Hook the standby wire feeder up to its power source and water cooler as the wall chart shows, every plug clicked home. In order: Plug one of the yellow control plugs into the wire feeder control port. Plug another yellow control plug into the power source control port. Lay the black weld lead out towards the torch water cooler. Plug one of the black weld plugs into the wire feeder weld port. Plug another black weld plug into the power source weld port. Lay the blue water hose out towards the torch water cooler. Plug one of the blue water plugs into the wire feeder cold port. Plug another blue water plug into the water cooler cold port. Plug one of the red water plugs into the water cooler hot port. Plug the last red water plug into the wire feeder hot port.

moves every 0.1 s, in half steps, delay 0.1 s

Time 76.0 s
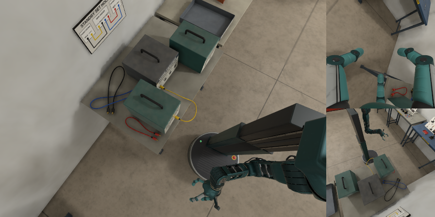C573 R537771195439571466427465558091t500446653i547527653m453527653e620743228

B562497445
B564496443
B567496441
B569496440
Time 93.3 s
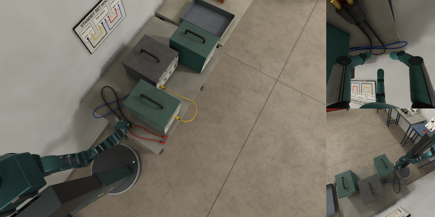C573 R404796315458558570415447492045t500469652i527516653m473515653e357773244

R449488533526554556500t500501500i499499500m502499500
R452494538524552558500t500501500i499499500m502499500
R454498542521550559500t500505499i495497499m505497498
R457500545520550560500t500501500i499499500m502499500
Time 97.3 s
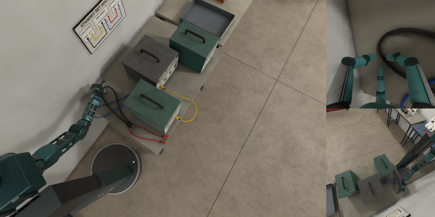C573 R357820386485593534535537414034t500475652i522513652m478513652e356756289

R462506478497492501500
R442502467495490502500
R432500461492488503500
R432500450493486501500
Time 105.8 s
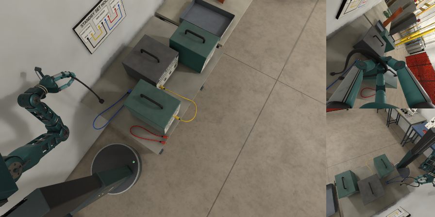C573 R366697359565532569575457449000t500494654i506503654m495503655e343730284

R504424506514484476500
R505440504512488481500
R502466501507494488500
R500486500
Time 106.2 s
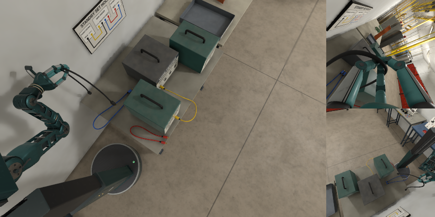C573 R367682360561515578573451452000t500494654i506503654m495503655e344728288

hold
hold
hold
hold
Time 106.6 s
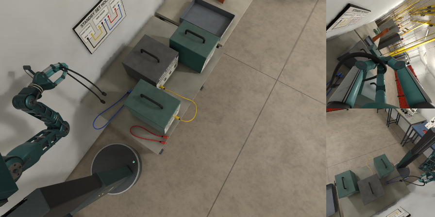C573 R367681360561514578572450452000t500494654i506503654m495503655e344728288

hold
hold
hold
hold
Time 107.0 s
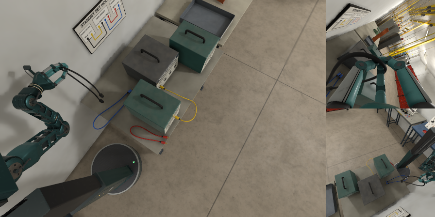C573 R367681360561514578572450452000t500494654i506503654m495503655e344728288

hold
hold
hold
hold
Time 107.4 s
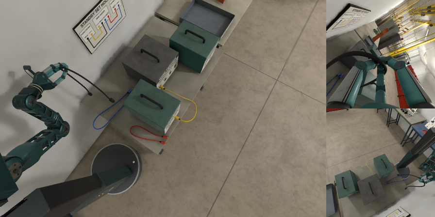C573 R367681360561514578572450452000t500494654i506503654m495503655e344728288

hold
hold
hold
hold
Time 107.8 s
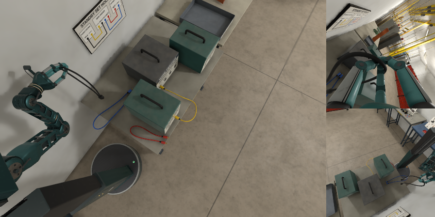C573 R367681360561514578572450452000t500494654i506503654m495503655e344728288

hold
hold
hold
hold
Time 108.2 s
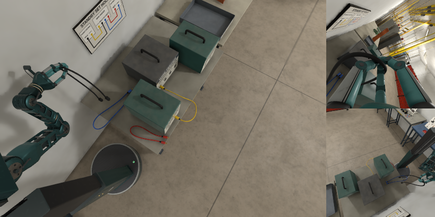C573 R367681360561514578572450452000t500494654i506503654m495503655e344728288

hold
hold
hold
hold
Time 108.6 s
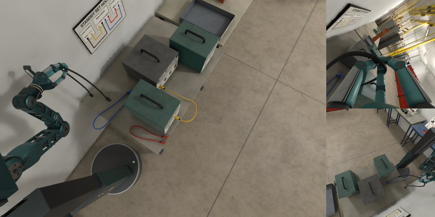C573 R367681360561514578572450452000t500494654i506503654m495503655e344728288

hold
hold
hold
hold
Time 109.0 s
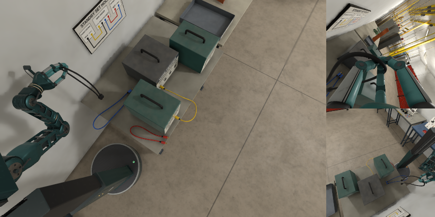C573 R367681360561514578572450452000t500494654i506503654m495503655e344728288

hold
hold
hold
hold
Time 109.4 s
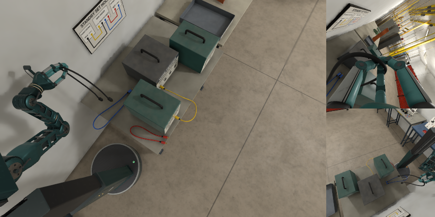C573 R367681360561514578572450452000t500494654i506503654m495503655e344728288

hold
hold
hold
hold
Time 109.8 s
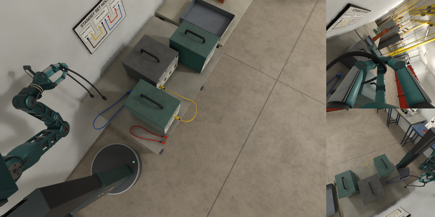C573 R367681360561514578572450452000t500494654i506503654m495503655e344728288

hold
hold
hold
hold
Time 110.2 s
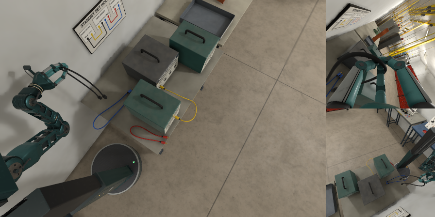C573 R367681360561514578572450452000t500494654i506503654m495503655e344728288

hold
hold
hold
hold
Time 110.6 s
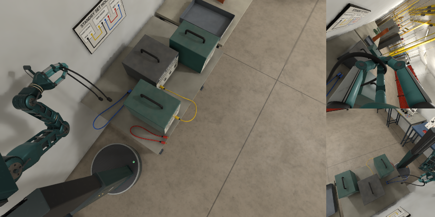C573 R367681360561514578572450452000t500494654i506503654m495503655e344728288

hold
hold
hold
hold
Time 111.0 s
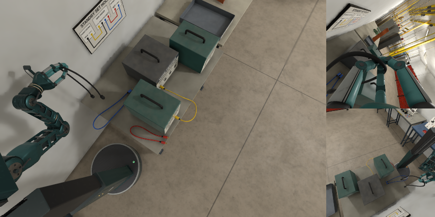C573 R367681360561514578572450452000t500494654i506503654m495503655e344728288

hold
hold
hold
hold
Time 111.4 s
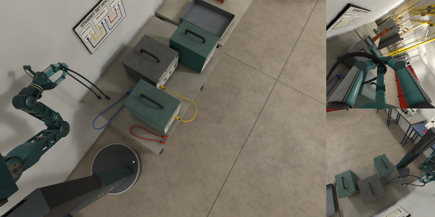C573 R367681360561514578572450452000t500494654i506503654m495503655e344728288

hold
hold
hold
hold
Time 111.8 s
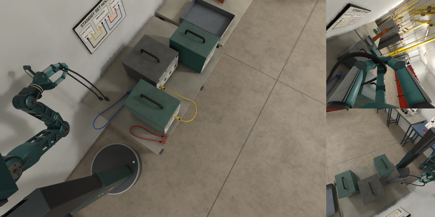C573 R367681360561514578572450452000t500494654i506503654m495503655e344728288

hold
hold
hold
hold
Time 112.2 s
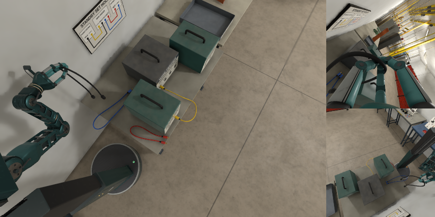C573 R367681360561514578572450452000t500494654i506503654m495503655e344728288

hold
hold
hold
hold
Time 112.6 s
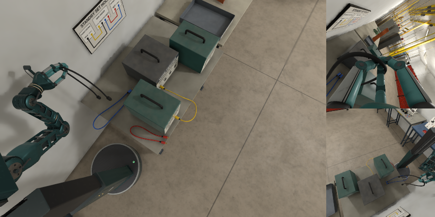C573 R367681360561514578572450452000t500494654i506503654m495503655e344728288

hold
hold
hold
hold
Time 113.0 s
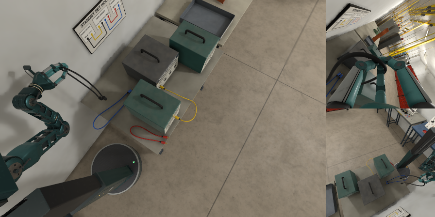C573 R367681360561514578572450452000t500494654i506503654m495503655e344728288

hold
hold
hold
hold
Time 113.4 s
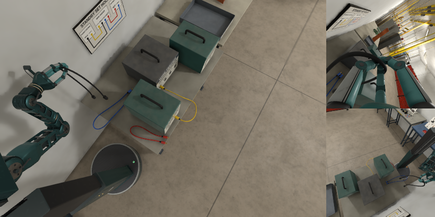C573 R367681360561514578572450452000t500494654i506503654m495503655e344728288

hold
hold
hold
hold
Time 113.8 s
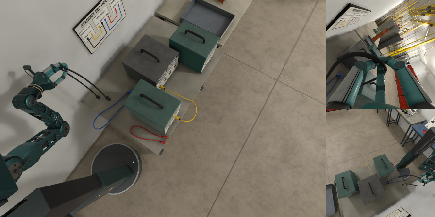C573 R367681360561514578572450452000t500494654i506503654m495503655e344728288

hold
hold
hold
hold
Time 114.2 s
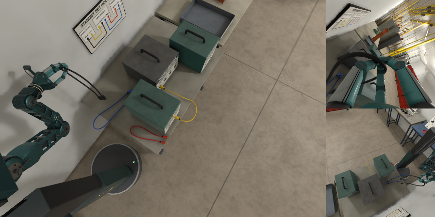C573 R367681360561514578572450452000t500494654i506503654m495503655e344728288

hold
hold
hold
hold
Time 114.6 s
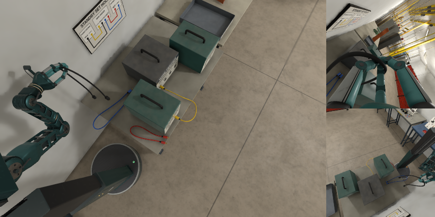C573 R367681360561514578572450452000t500494654i506503654m495503655e344728288

hold
hold
hold
hold
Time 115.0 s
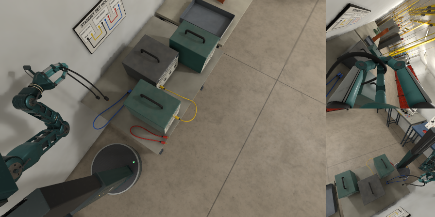C573 R367681360561514578572450452000t500494654i506503654m495503655e344728288

hold
hold
hold
hold
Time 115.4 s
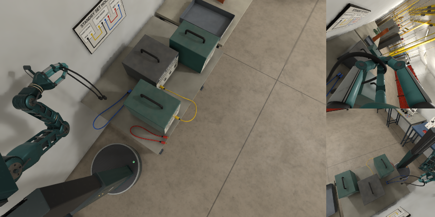C573 R367681360561514578572450452000t500494654i506503654m495503655e344728288

hold
hold
hold
hold
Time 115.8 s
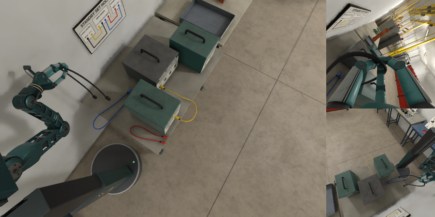C573 R367681360561514578572450452000t500494654i506503654m495503655e344728288

hold
B499500501
B496500503
B492500508
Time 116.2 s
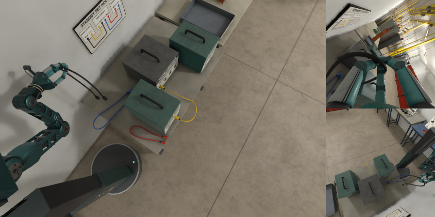C573 R367681360561514578572450452000t500494654i506503654m495503655e345728287

B487500513
B482500518
B477500522
R502498496 B473499526
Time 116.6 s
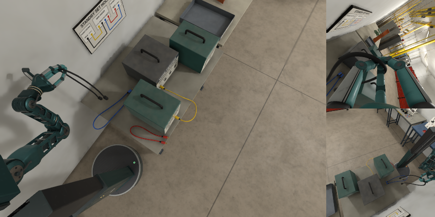C573 R365682355558514580574450455000t500494654i506503654m495503655e346728282

B468499531
B463499534
B459499537
R502498496500498500500 B456498542
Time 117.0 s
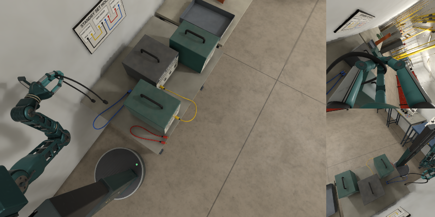C573 R363682346551514585578450462000t500494654i506503654m495503655e350728269

B452498547
B448498549
B444497551
B441497556
